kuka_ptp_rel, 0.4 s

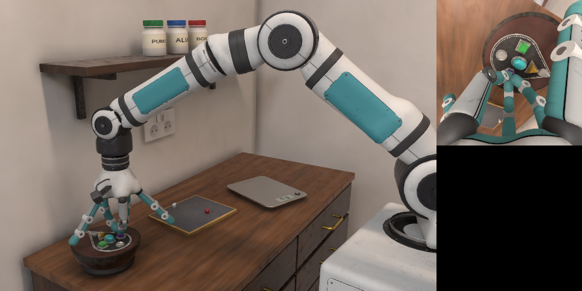R joints -23 42 79 0 59 48, 641 253 86, 0 1 -100, 91 -42 0, 1, tips 0 -6 144, 107 -35 134, 6 7 146, -7 7 146, -110 -36 132. Torso joints 624. Base. Camera -101 784 540, 62 -74 -28, -77 -64 -1

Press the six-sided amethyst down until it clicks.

PTP_REL {A1 -0.05, A2 0.51, A3 0.05, A4 -0.02, A5 -0.52, A6 0.06}
GRIP(0.0)
SET_thumb({thumb_x 0.0, thumb_y 1.7, thumb_z -1.7})
SET_middle({middle_x -1.2, middle_y -2.4, middle_z -1.6})
SET_ring({ring_x 0.8, ring_y -1.4, ring_z -1.4})
SET_little({little_x 2.0, little_y 0.1, little_z 1.6})
